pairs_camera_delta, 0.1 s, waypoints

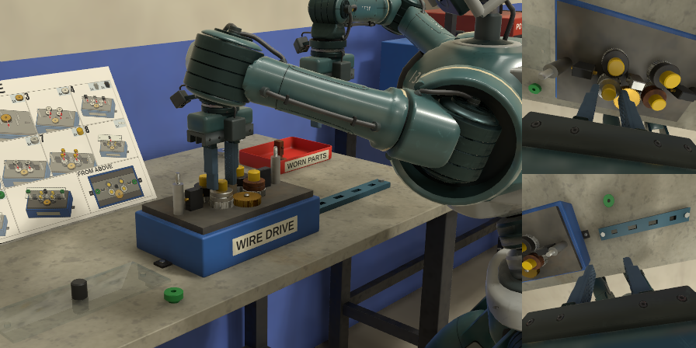R 124 -106 1435, 0 96 29, 69 -21 69, 45. L -67 10 1280, 0 96 29, 70 -21 69, 32. Base. Camera 514, 0 -96 -29

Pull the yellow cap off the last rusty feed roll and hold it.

R: position x=+0 y=+1 z=+0 | L: position x=-1 y=-16 z=-5 rotation rx=-0.1 ry=-0.1 rz=+0.0 | base forward=+0 left=+0 turn_left=+0.0
